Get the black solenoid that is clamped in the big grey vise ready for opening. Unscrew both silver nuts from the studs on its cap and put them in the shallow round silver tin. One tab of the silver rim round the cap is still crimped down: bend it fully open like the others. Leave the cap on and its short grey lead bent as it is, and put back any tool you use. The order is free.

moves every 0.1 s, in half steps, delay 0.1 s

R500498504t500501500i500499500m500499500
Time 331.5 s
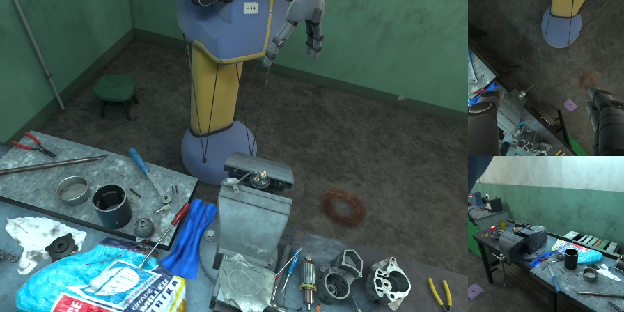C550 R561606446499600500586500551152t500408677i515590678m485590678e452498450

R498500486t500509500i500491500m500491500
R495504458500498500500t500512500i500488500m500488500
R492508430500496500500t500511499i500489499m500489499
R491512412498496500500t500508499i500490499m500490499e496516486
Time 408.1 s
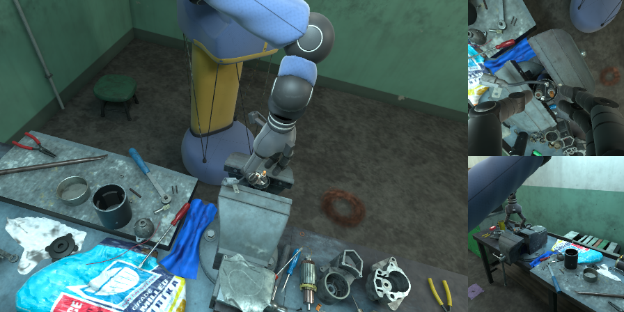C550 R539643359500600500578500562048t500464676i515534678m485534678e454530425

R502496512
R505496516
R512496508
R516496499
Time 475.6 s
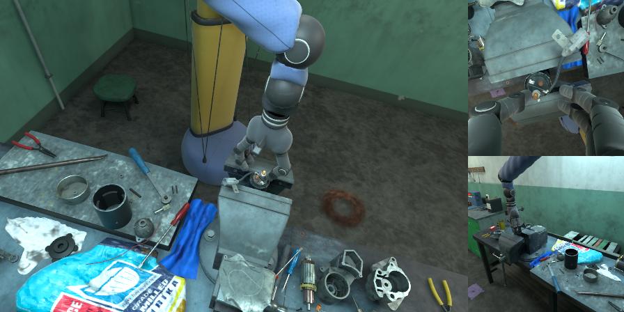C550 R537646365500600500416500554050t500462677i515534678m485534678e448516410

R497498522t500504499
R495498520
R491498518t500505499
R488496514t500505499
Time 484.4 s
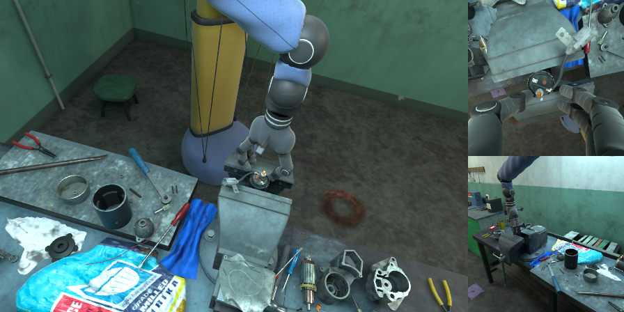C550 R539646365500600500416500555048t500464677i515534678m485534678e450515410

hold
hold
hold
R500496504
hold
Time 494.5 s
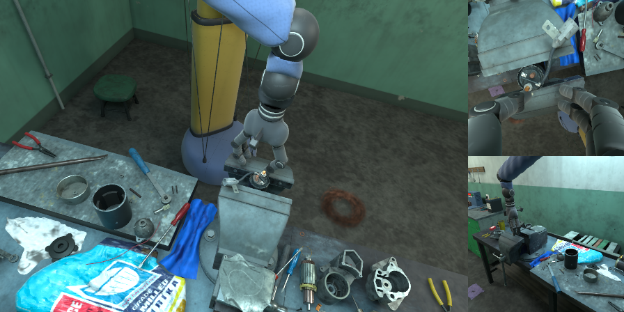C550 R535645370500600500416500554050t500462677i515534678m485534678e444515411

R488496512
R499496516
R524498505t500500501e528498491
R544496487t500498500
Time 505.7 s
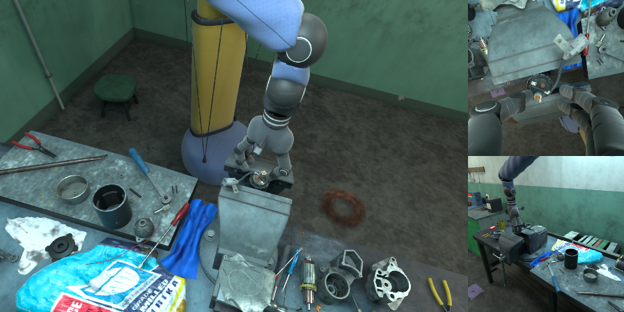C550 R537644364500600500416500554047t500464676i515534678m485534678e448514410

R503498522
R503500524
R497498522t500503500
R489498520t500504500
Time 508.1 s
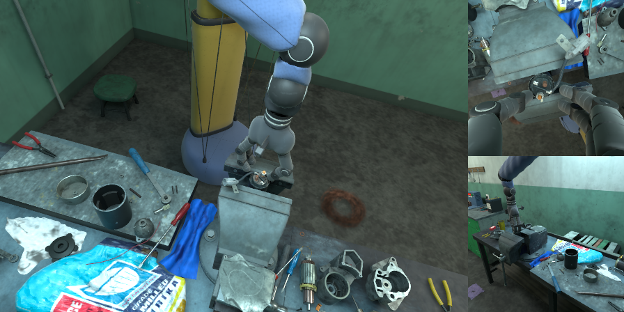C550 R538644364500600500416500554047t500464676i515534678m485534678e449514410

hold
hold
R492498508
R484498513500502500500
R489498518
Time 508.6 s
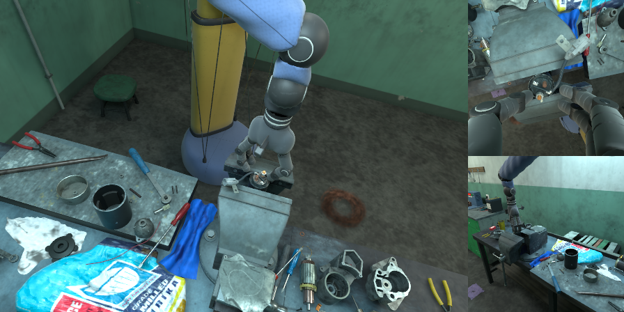C550 R538644364500600500416500554047t500464676i515534678m485534678e449514410

R501498522
R503498524t500503500
R497498524t500504500
R491496522t500505500
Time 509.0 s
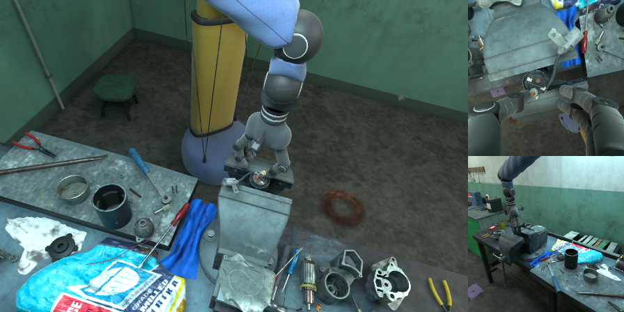C550 R537644367500600500416500555051t500461677i515534678m485534678e446515411

R485496518
R482498511t500506499
R482498509t500506499
R490498514t500504499
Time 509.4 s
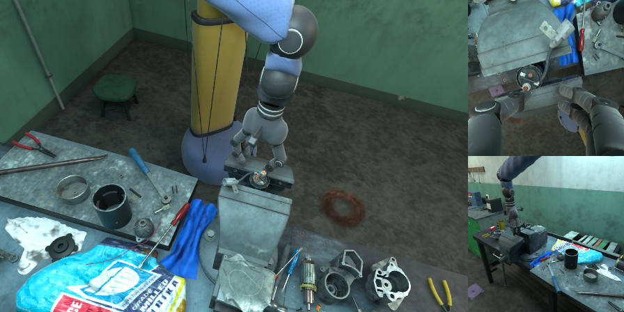C550 R534644371500600500416500555048t500464677i515534678m485534678e443515412

R501498516
R528498505t500499500
R544496485t500497500
R531494463
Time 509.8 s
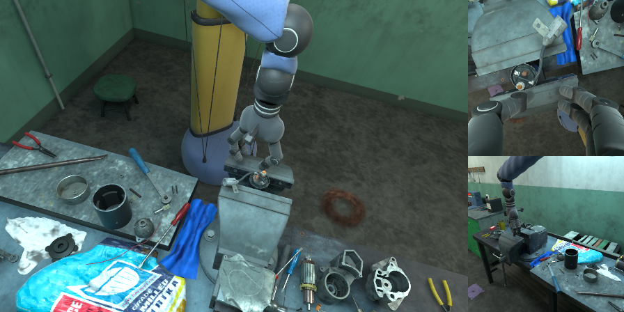C550 R535645372500600500416500555045t500467676i515534678m485534678e443515412

R505494454e524498493
R487496474
R480496499498500500500
R487496516
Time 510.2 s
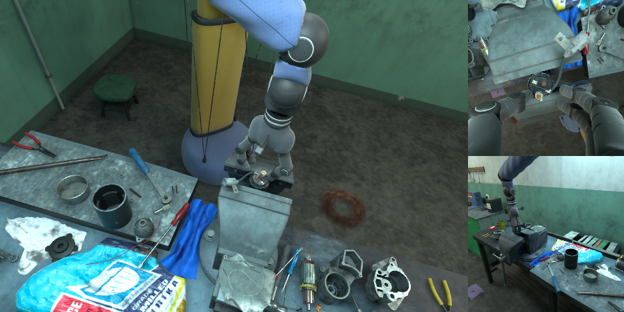C550 R538644364500600501416500555047t500464676i515534678m485534678e448514410

R501496522
R505498524t500503500
R499498524t500505500
R491498522
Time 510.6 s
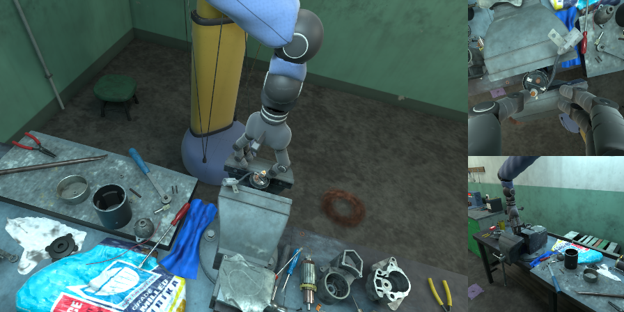C550 R537644367500600500417500555051t500461677i515534678m485534678e446514411

R485498520t500506499
R482498513t500506499
R480498509t500506499
R490496514
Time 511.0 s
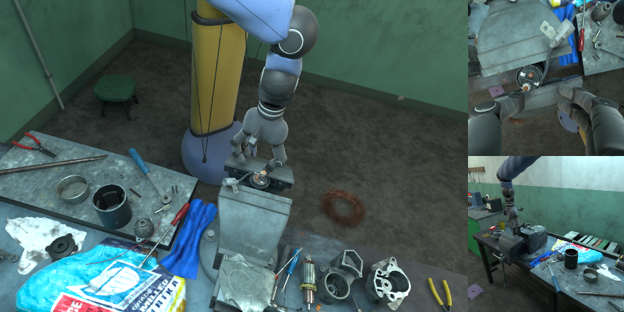C550 R534644371500600500416500555047t500464677i515534678m485534678e443515412

R503496516
R528498505t500498500
R544498485t500497500
R531496463
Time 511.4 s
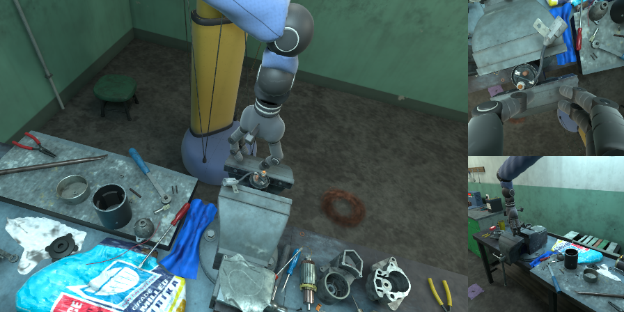C550 R535644372500600500416500555045t500467676i515534678m485534678e443515412

R503494454e526496493
R485496473e500500500
R482494499e486504504
R489496516
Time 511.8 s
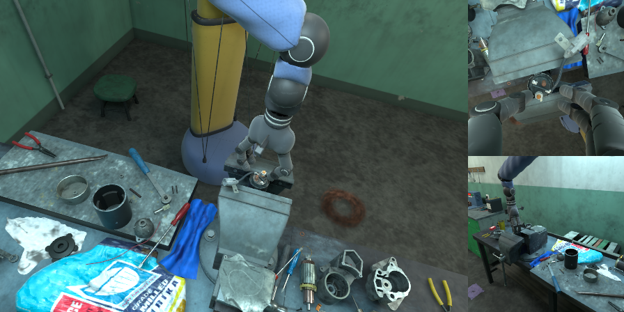C550 R538644364500600500416500555048t500464676i515534678m485534678e448514410

R501496522
R503498524t500503500
R499498524t500504500
R491496522t500505500
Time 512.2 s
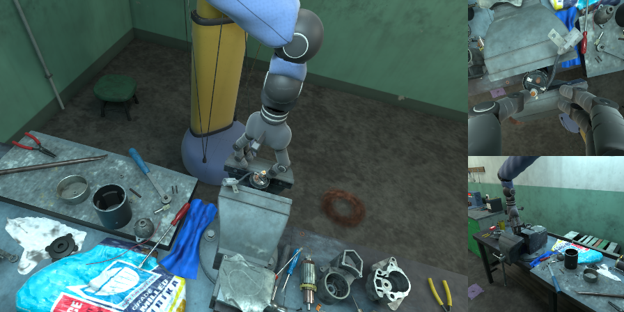C550 R537644367500600500416500555051t500461677i515534678m485534678e446514411

R485496518t500505499
R482498511t500506499
R480498509
R486498514t500506499
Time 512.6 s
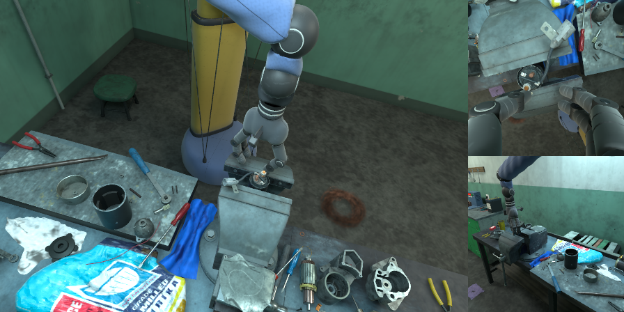C550 R535644371500600500416500554049t500462677i515534678m485534678e443515412

R501498518t500502500
R528498505t500499500
R546496485t500497500
R533496463
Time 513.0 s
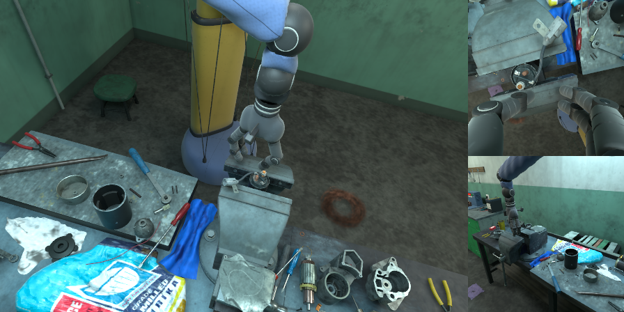C550 R535644372500600500416500555044t500467676i515534678m485534678e443515412

R503496454t500498500e524500493
R485496473
R482494499
R489496516
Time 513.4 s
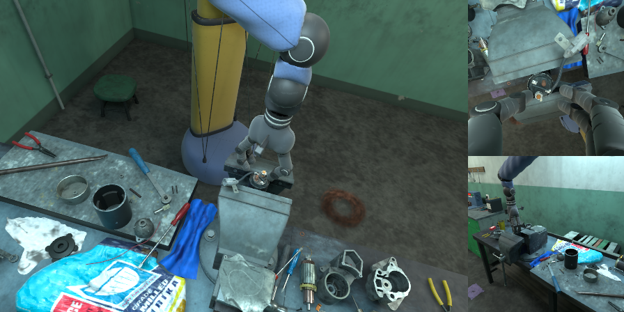C550 R538644364500600500417500555047t500464676i515534678m485534678e448514410

R501496522
R503496524
R499498524t500504500
R491498522t500505500
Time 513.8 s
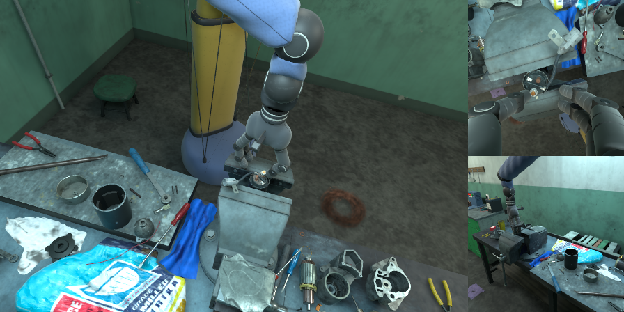C550 R537644367500600500417500555051t500461677i515534678m485534678e446514411

R485498518
R482496511t500505499
R480498509t500506499
R488498514
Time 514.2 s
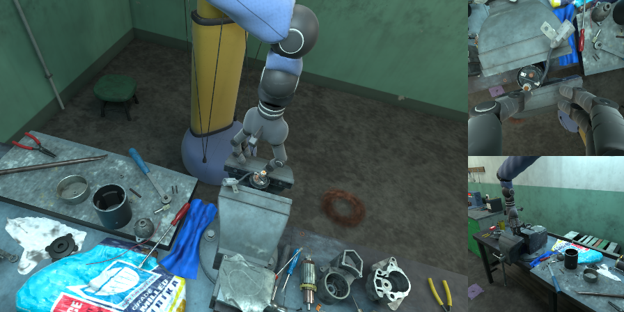C550 R535644371500600500416500554049t500463677i515534678m485534678e443515412

R503498518
R528496505t500499500
R545496483t500497500
R531496463e546500485
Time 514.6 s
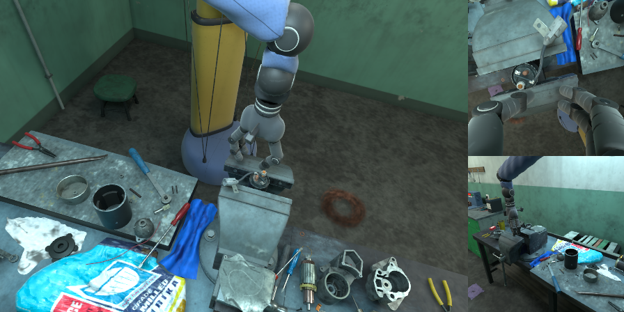C550 R535644372500600500416500555045t500467676i515534678m485534678e443515412

R503496454e526496493
R487496474e500502500
R480496499
R489496516
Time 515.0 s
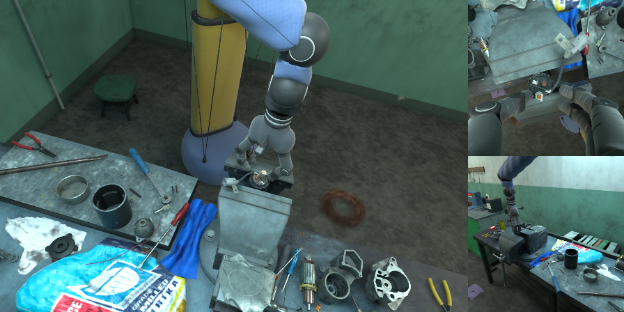C550 R538644364500600500417500555048t500464676i515534678m485534678e449514410

R501496522
R503496524
R499498524t500504500
R491498522
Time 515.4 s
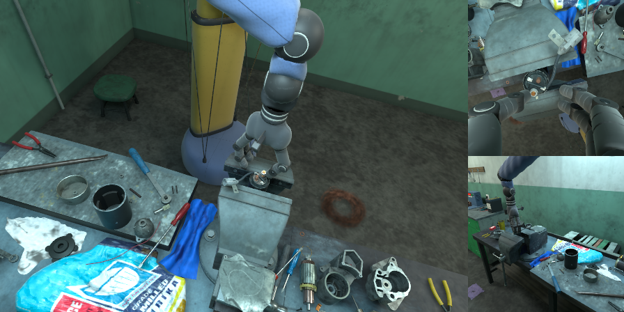C550 R537644367500600500417500555051t500461677i515534678m485534678e446514411

R485498520t500505499
R482498513t500505499
R480498509t500506499
R488498514
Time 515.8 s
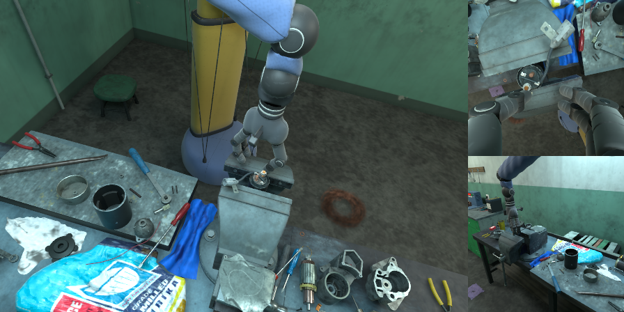C550 R535644371500600500416500555049t500463677i515534678m485534678e443514412

R501498516
R528498505t500499500
R546496485t500498500
R531496463t500497500
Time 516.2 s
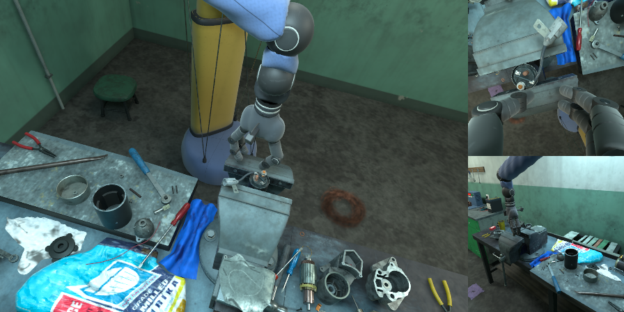C550 R535644372500600500416500555045t500467676i515534678m485534678e443515412

R505496454
R493496470
hold
hold
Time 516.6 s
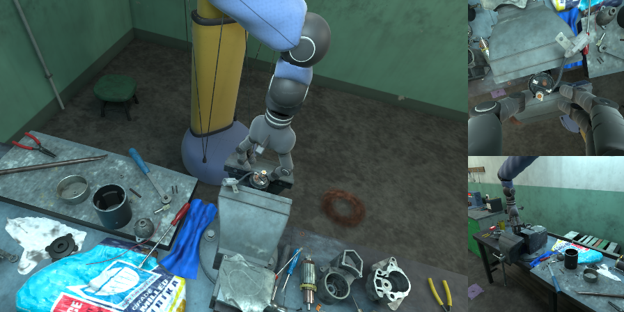C550 R538644364500600500417499555048t500464676i515534678m485534678e449515410

hold
hold
hold
R492496506e496496502
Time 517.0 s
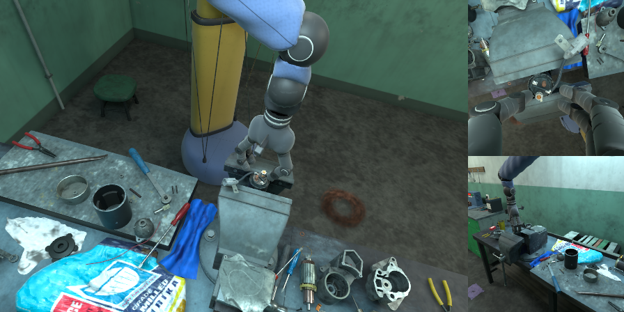C550 R538644364500600500416500555048t500464676i515534678m485534678e449515410

R486496510
R491496516
R501498522
R503498524t500502500
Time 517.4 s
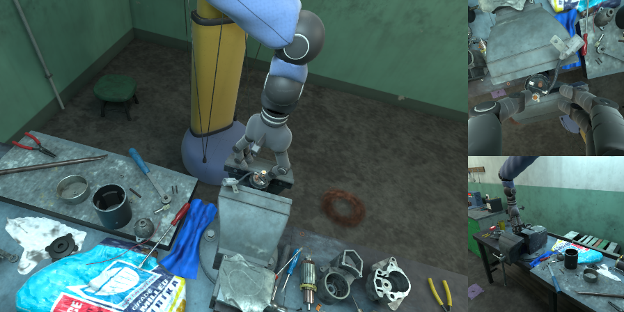C550 R536644365500600500417500555049t500462677i515534678m485534678e447514411

R497498524
R491496522t500504500
R485496518
R482498511t500505499
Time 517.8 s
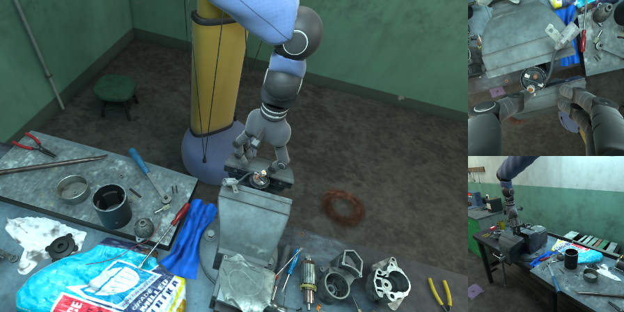C550 R536644369500600500416500555050t500461677i515534678m485534678e445514411

R480498509t500505499
R488498514t500504499
R501498516t500502500
R528498503t500499500
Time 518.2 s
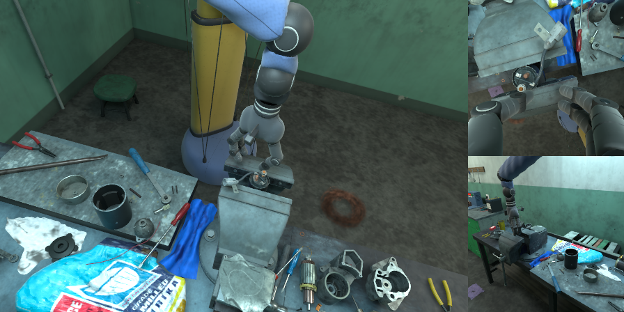C550 R533644372500600500416500555046t500466676i515534678m485534678e441514412

R545496483t500498500
R531496463
R503496456
R485494473
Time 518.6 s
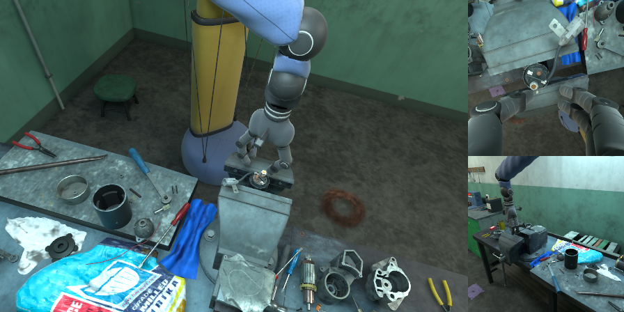C550 R539644368500600500417500555047t500465676i515534678m485534678e448515410

R482494499
R491494516e494498502
R503496522
R505496524
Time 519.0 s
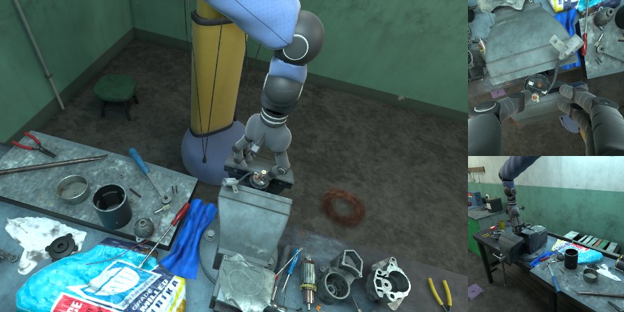C550 R536644365500600500417500555050t500462677i515534678m485534678e447514411

R497498524t500503500
R491498520t500504500
R485498518
R482498513t500505500
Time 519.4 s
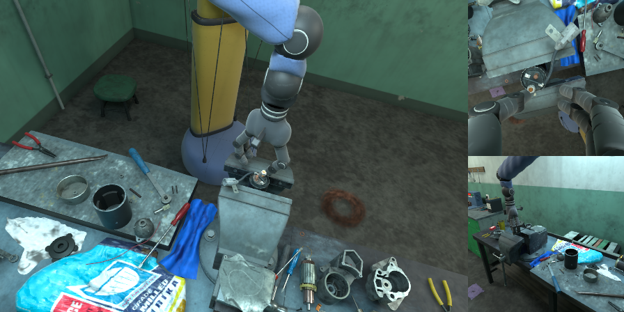C550 R536644369500600500416500555050t500461677i515534678m485534678e445514411

R480498509t500505499
R488498512t500504499
R501498516
R528498505t500499500
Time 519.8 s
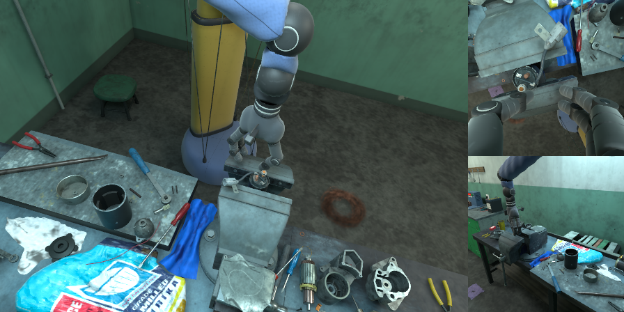C550 R533644371500600500416500555045t500466676i515534678m485534678e441514412

R544496485t500498500
R531496463
R503496454t500498500e524500493
R485496473
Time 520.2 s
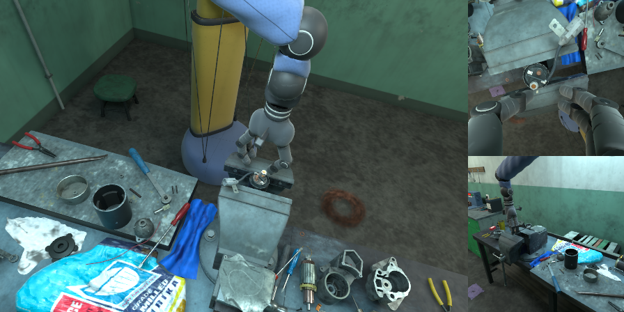C550 R539644368500600500417500555047t500465676i515534678m485534678e448515410

R482494499
R489494516
R501496522
R505498524
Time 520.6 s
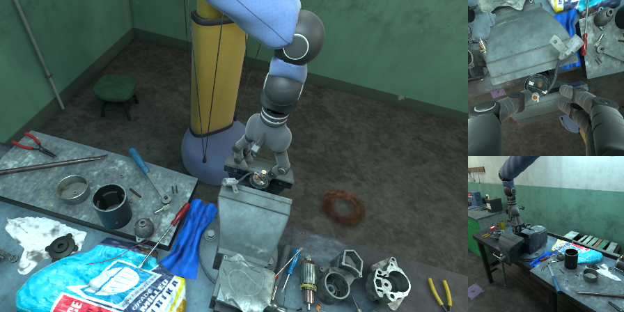C550 R536644365500600500417500555050t500462677i515534678m485534678e447514411

R499498524t500504500
R491498520
R485498518t500505500
R482498513
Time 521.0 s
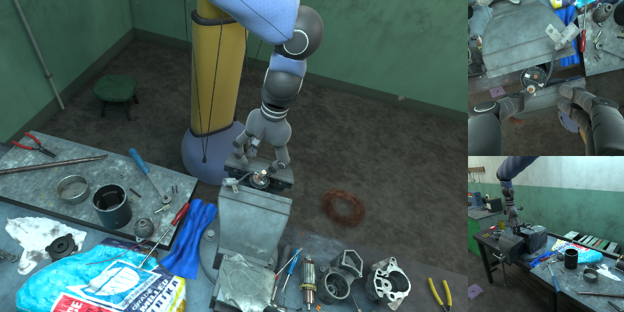C550 R536644369500600500416500555050t500461677i515534678m485534678e445514411

R482498509t500506499
R488498512
R501496516
R528496505t500499500
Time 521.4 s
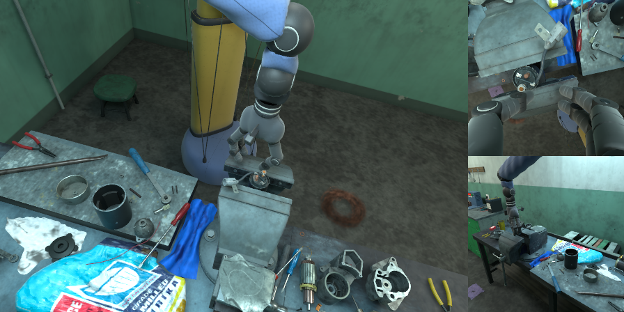C550 R533644372500600500416500555045t500467676i515534678m485534678e441515412

R546496485t500497500
R531496463
R503496454e524500493
R485496473
